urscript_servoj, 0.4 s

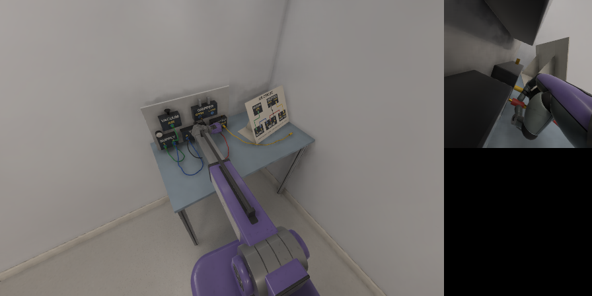R joints -1 80 244 -65 -65 109, 864 -155 46, 38 -34 -86, 10 -91 40, 0, tips 15 37 104, 19 58 102, 7 33 70, -8 29 64, -17 31 56. Torso joints 634. Base. Camera 30 141 775, 65 -26 -72, -37 -93 0
servoj([-0.0143, 1.3972, 0.244, -1.1399, -1.1333, 1.9053])
rq_move(255)
set_thumb([0.015, 0.037, 0.104])
set_index([0.019, 0.058, 0.102])
set_middle([0.007, 0.033, 0.070])
set_ring([-0.008, 0.029, 0.064])
set_little([-0.017, 0.031, 0.056])
set_torso([0.634])
set_base([0.000, 0.000, 0.0000])

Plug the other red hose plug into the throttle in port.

servoj([-0.0196, 1.3957, 0.252, -1.1400, -1.1354, 1.9045])
set_thumb([0.019, 0.057, 0.089])
set_index([0.023, 0.040, 0.089])
set_middle([0.007, 0.033, 0.069])
set_ring([-0.009, 0.029, 0.062])
set_little([-0.016, 0.031, 0.057])
set_base([0.000, 0.000, 0.0004])
